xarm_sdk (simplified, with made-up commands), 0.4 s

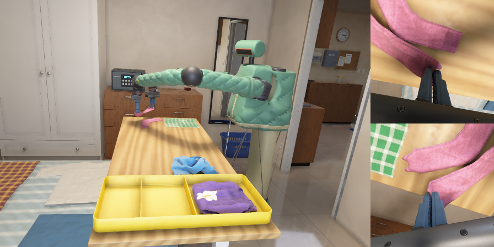R 778 -146 105, 1 0 -100, 84 54 1, 3. L 890 38 107, 1 1 -100, 0 100 1, 4. Base. Camera 856 1826 546, -17 -95 -28, -99 16 7
right.set_servo_cartesian([778.1, -146.4, 105.2, 179.5, 0.0, 122.9])
right.set_gripper_position(21)
left.set_servo_cartesian([889.9, 38.4, 106.9, 179.5, 0.3, 179.9])
left.set_gripper_position(33)
base.move(0.0, 0.0, 0.0)

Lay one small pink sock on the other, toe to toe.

right.set_servo_cartesian([749.2, -127.3, 83.9, 179.7, -0.1, 122.9])
right.set_gripper_position(31)
left.set_servo_cartesian([862.3, 57.1, 83.8, 179.6, 0.1, 179.7])
left.set_gripper_position(41)
